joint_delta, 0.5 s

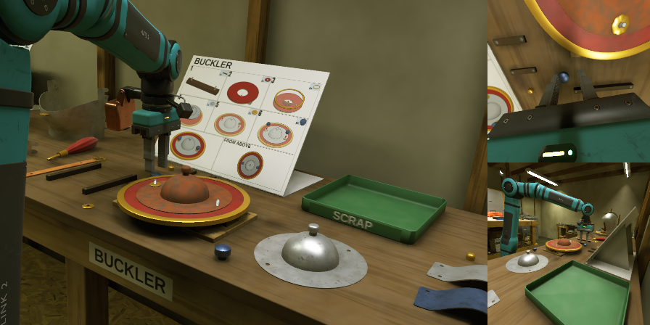R joints -45 5 101 0 74 -70, 512 455 47, 0 0 -100, -90 -43 0, 35. Camera 58 -403 342, 61 74 -28, 79 -61 7

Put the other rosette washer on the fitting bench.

R530403560501536755500
